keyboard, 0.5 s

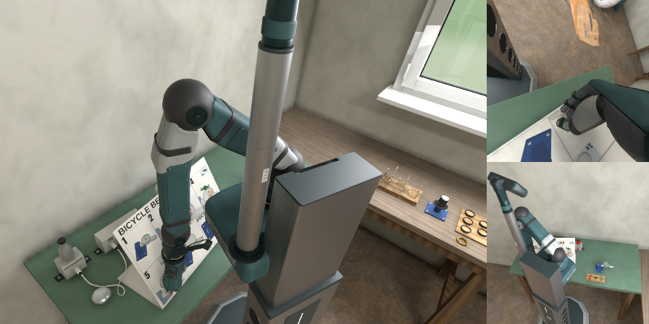R -122 875 536, 2 83 55, -20 54 -81, 12, tips 15 33 124, 21 60 126, 4 60 126. Camera 953, 5 61 79, 100 -9 0

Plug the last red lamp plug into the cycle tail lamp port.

> d7 f10 w2 q6 j2 x1
